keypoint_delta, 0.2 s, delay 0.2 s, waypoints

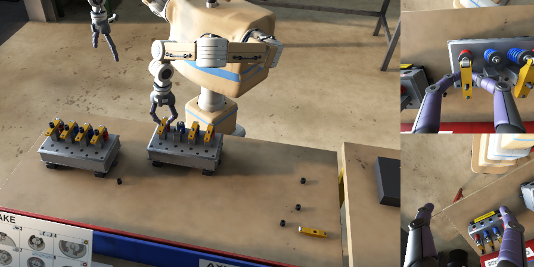R -384 844 1396, 0 100 0, 71 0 -70, 126, tips 0 -74 146, 0 74 147. L -132 982 1114, -1 100 -2, 98 1 -22, 13, tips 0 14 145, 0 -16 146. Base. Camera 1142, 0 68 73, 100 -1 0

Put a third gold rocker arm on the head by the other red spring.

R500500500500500500500500500t500500500i500500500 L500499500504499499495499501t500502500i500498500
